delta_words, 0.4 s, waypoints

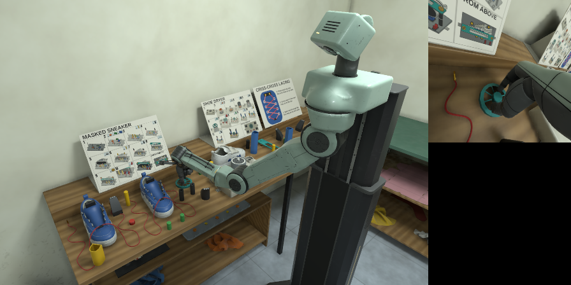R -178 922 1300, 0 100 0, 9 0 100, 21, tips 19 28 149, 20 84 150, 8 52 90, -13 48 80. Base. Camera 952, -1 47 88, 100 1 0

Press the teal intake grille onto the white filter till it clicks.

R right 1 down 2 near 1 close 10t500507500i501492500m500500500r500500500 B500500500
